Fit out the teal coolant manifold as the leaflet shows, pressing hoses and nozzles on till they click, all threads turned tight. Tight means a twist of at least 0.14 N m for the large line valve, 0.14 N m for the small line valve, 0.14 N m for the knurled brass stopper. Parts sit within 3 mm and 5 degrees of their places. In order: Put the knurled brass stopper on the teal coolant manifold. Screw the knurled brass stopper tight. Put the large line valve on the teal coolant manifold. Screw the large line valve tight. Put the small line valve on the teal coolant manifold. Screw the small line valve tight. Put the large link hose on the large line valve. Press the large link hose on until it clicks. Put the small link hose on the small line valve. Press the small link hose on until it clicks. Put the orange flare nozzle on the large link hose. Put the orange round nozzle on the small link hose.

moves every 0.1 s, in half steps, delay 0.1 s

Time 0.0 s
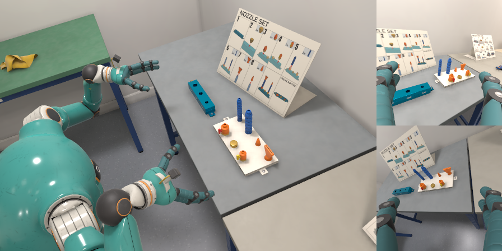C545 R482659364559550564548542423126t500425646i512574647m488574647e452684275 L444666479599508485486497401126t500575645i512426647m488426647e353725510

hold
R500494500 L500492500e492488505
R497478499e510488508 L499476498502500499500e477462512
R496458498501500497500e512474511 L496458498e466438514
R497446499e508460509 L497446499e465426513
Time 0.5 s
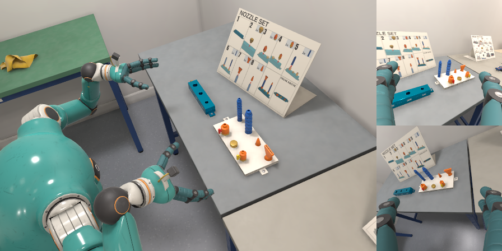C545 R482655364559549564549542423126t500425646i512574647m488574647e453683276 L444662478599507485486498401126t500575645i512426647m488426647e352721511

R497442499502500499500e503450505 L497440499501500497500e470422509
R497446499e499452503 L499444498e475428506
R499454498e496456500 L499454498500500500500e477438501
R500462500e493460500 L500464500e475446495
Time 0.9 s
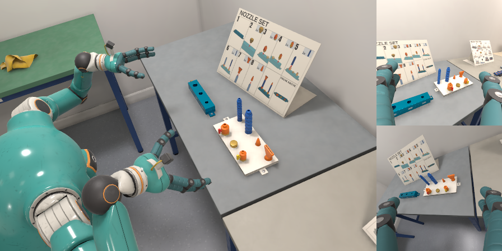C545 R481643364559548564549542424126t500425646i512574647m488574647e454673277 L443650478599506486486498401126t500575645i512426647m488426647e345704513

R504476502498500501500e489468498 L502478503499500503500e469454489
R506494506498500504500e490482499 L505496504498500504500e468466487
R505504504 L504508502e480486494
L504510502e493500500
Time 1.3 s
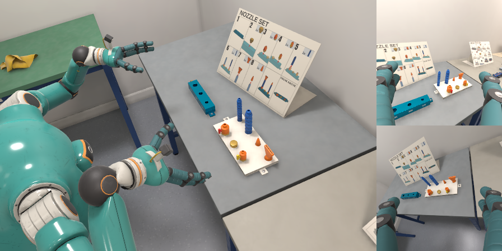C545 R482639364559550564548542423126t500425646i512574647m488574647e452666277 L444646479599507485486497401126t500575645i512426647m488426647e338694511

R500502500
hold
hold
hold
hold
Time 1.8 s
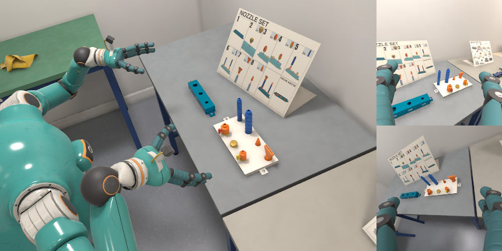C545 R482639364559550564548542423126t500425646i512574647m488574647e452666277 L444647479599508485486497401126t500575645i512426647m488426647e338694511

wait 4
B502498499
B508493495
B515487491
B523480487
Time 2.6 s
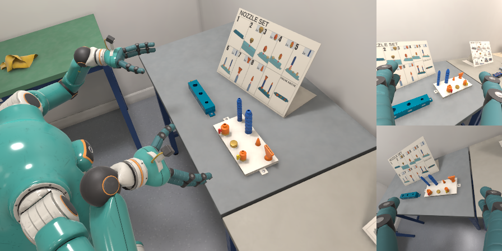C545 R483639363559550563548542423126t500425646i512574647m488574647e454666276 L445646478599507485485497401126t500575645i512426647m488426647e341694511

B529474483
B534469480
B537466478
B538465477
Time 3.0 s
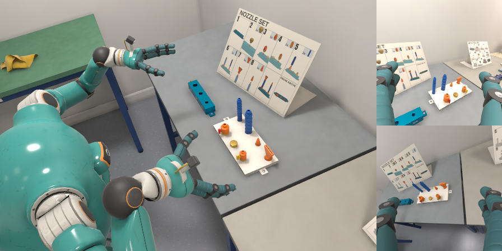C545 R498639354562550560544542420126t500425646i512574647m488574647e464666269 L466647471598508480480497402126t500575645i512426647m488426647e363694509

B538465476
B537466477
B535469479
B530473482
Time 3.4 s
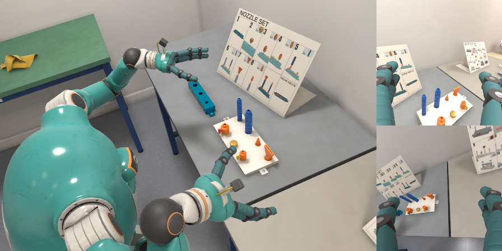C545 R520639338567550555537542417126t500425646i512574647m488574647e480666254 L497647457596508473473497404126t500575645i512426647m488426647e400694502

B525477485
B518483489
B511490493
hold
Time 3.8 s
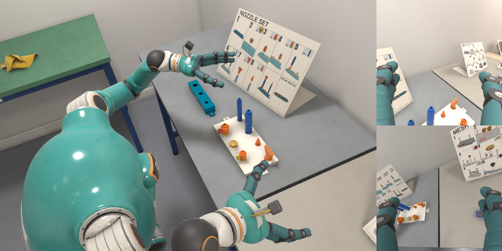C545 R531639329569550553534542416126t500425646i512574647m488574647e486666248 L513647449595508469469497405126t500575645i512426647m488426647e414694499

hold
hold
hold
hold
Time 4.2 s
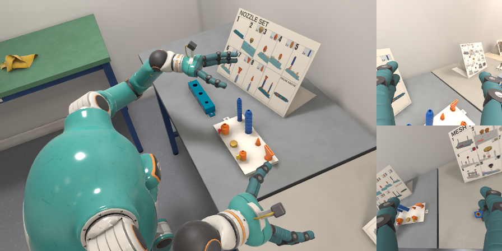C545 R531639329569550553534542416126t500425646i512574647m488574647e487666248 L513646448595507468469497405126t500575645i512426647m488426647e415694498

hold
hold
L497512495475496523500t500498500i500502500m500502500
L497524488450490548500t500490500i500510500m500510500
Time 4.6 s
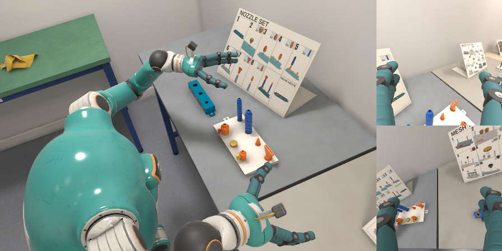C545 R531639328569550553534542416126t500425646i512574647m488574647e487666248 L514647448595509469469494405126t500575645i512426647m488426647e417694498

L498532482436482563500t500488500i500512500m500512500
L499536484433474569500t500489500i500511500m500511500
L496538483431466570500t500492500i500511500m500511500
L496538483433458569500t500494500i500511500m500511500
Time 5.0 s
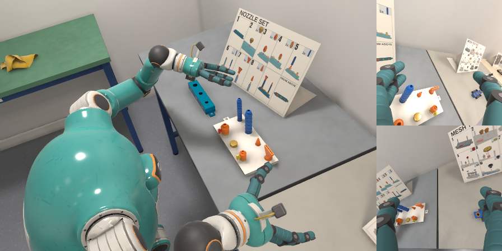C545 R531639328569550552534542416126t500425646i512574647m488574647e487666247 L513655445588538472499442419107t500562646i512439647m488439647e430688497

L496538483437450569500t500494500i500511500m500511500
L498536482440444567500t500494500i500511500m500511500e563452488
L498536482447436565500t500493500i500511500m500511500e539422506
L498538482450430563500t500493500i500511500m500511500e526406514
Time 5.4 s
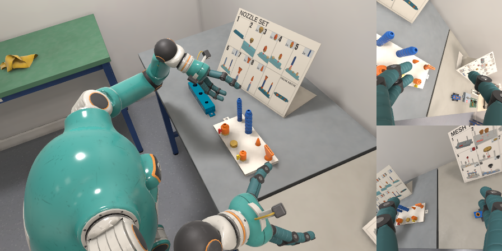C545 R531639328569550552534542416126t500425646i512574647m488574647e487666247 L512663441574563478550426456089t500556646i512450647m488450647e440681495

L496538483455424560500t500492500i500512500m500512500e523400509
L498542482461420558500t500491500i500510500m500510500e529412498
L499536484468414554500t500491500i500505500m500505500e533412488
L501542483474410552500t500491500i500504500m500504500e536422479
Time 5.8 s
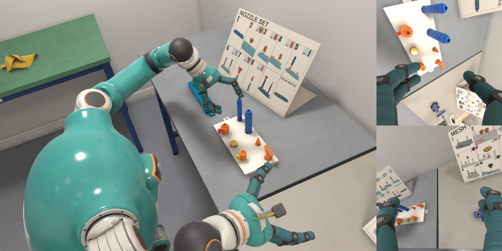C545 R531639328569550552534542416126t500425646i512574647m488574647e487666248 L511673437546588489587458526064t500546646i512464647m488464647e448657496

L503554482482408550500t500491500e542436469
L505564482489408545500t500497499i500505499m500505499e547468463
L512578485492420536500t500485497i500513497m500513497e541492467
L517586489496436527500t500496499i500503499m500503499e532512472
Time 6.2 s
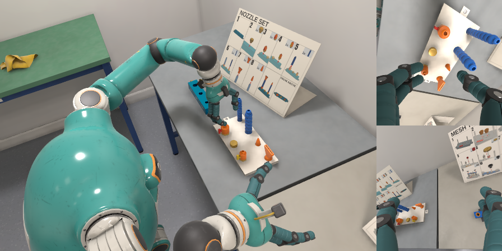C545 R531639328569550552534542416126t500425646i512574647m488574647e487666247 L511683435520598499564488576053t500537646i512467647m488467647e455648491

L519584493497452518500t500498500i500497500m500497500
L520580494497464514500
L517568496496474509500i500495501m500495501
L512550497499482506500
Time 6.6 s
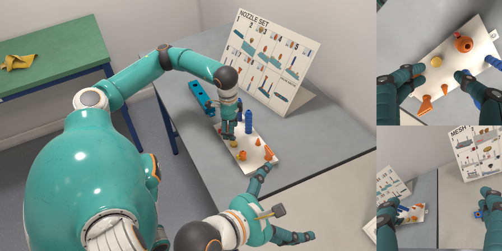C545 R531639328569550552534542416126t500425646i512574647m488574647e487666247 L515703433502600500529499596048t500533645i512468646m488468646e462655485

L506528498500490504500
hold
hold
hold
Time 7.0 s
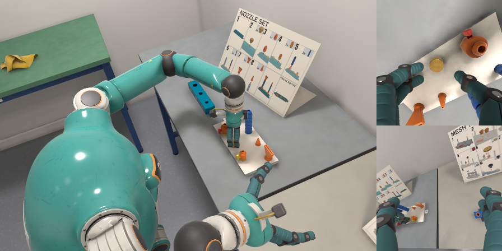C545 R531639328569550553534542416126t500425646i512574647m488574647e487666247 L516708432499600500522500597049t500534645i512467646m488467646e463657483

L497512499t500496500i500505500m500505500
L493526497
L491532496t500496500
L492526495t500496500i500505500m500505500
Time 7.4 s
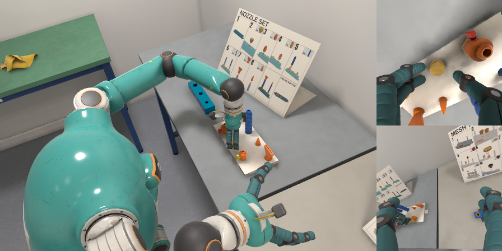C545 R531639328569550553534542416126t500425646i512574647m488574647e487666247 L515712432500600500522500597043t500531645i512471646m488471646e462659484

L496516498t500496500i500505500m500505500
Lt500496500i500505500m500505500
Lt500496500i500505500m500505500
Lt500496500i500505500m500505500
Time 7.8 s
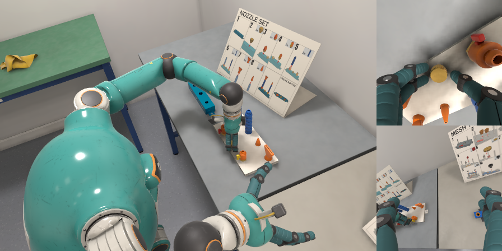C545 R531639328569550553534542416126t500425646i512574647m488574647e487666247 L514715432500600500523500597033t500526645i512476646m488476646e462661484

Lt500496500i500505500m500505500
Lt500496500i500505500m500505500
Lt500496500i500505500m500505500
Lt500496500i500505500m500505500
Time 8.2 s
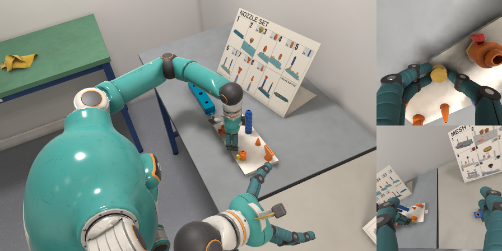C545 R531639328569550553534542416126t500425646i512574647m488574647e487666247 L514715432500600500523500597022t500521645i512482647m488482646e462661484

Lt500499500i500502500m500505500
Lt500497499i500503499m500502499
Lt500488495i500509496m500508496
Lt500479491i500516494m500514494
Lt500477490i500517493m500516493
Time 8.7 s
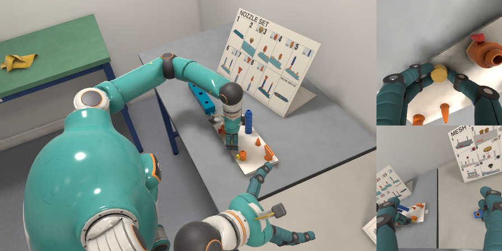C545 R531639328569550553534542416126t500425646i512574647m488574647e487666247 L514715432500600500523500597019t500520645i512483646m488484646e462661484

Li500517493
L500496500i500518493m500516494
L500476500
L500450500
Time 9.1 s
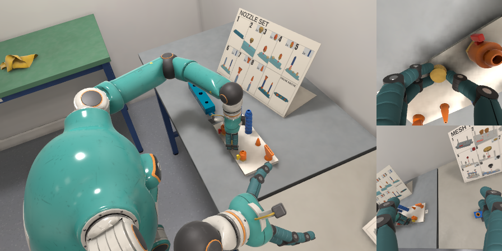C545 R531639328569550553534542416126t500425646i512574647m488574647e487666247 L514713432500600500522500597017t500518645i512484646m488485646e462660484

L498430501
L497424507
L488436536
L474456571500500500500
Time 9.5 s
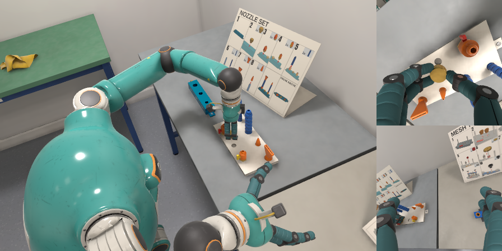C545 R531639328569550553534542416126t500425646i512574647m488574647e487666247 L513698435500600500523500597017t500518645i512484646m488485646e461652486

L465478594
L461494606
L460502611
L461504610
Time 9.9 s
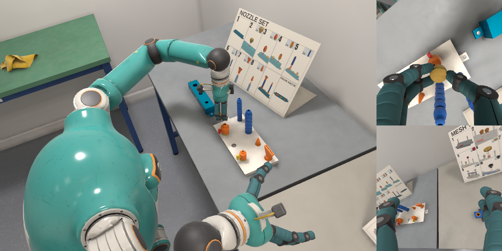C545 R531639328569550553534542416126t500425646i512574647m488574647e487666248 L505696457500600500522500597017t500518645i512484646m488485646e444650498

L461506606
L461510606
L462514605
L463518602
